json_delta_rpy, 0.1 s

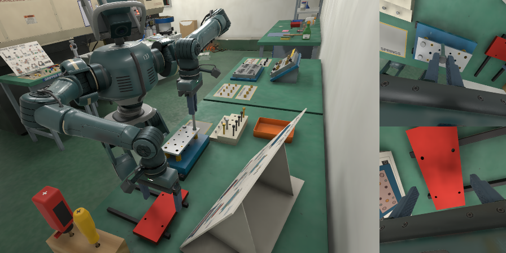R 564 -216 65, -1 0 -100, -92 -38 0, 100. L 433 36 216, -1 1 -100, 47 -88 -1, 15. Base. Camera 963 -400 565, -67 53 -52, 65 75 -9

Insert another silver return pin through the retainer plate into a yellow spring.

{"left": {"position": {"x": 3.3, "y": -22.0, "z": -0.9}, "grip": 0.07}}
